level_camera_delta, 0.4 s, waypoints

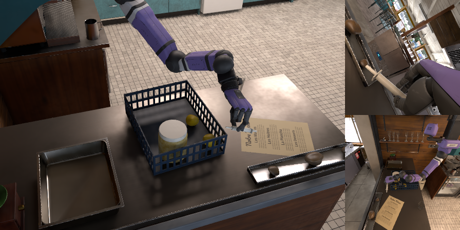R 252 837 868, -13 89 -44, 60 -29 -75, 11, tips 15 31 121, 24 58 122, 7 56 123, -8 28 65, -17 31 57. Base. Camera 1008, 1 67 74, 100 -1 0

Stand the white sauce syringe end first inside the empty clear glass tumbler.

R570463626477460519489t501512496i499496499m499493497r500500500l501499501 B500500500
